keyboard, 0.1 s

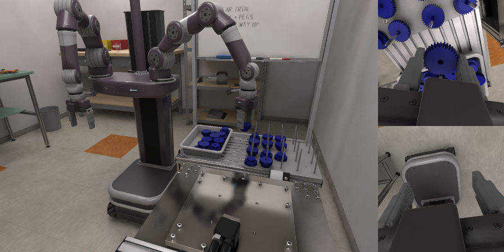R -504 393 974, 0 100 0, -94 0 33, 94. L 235 376 904, 0 100 0, -78 0 -62, 50. Base. Camera 524, -1 39 92, 100 2 0

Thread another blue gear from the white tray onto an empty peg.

L> d10 s11 q4 x8
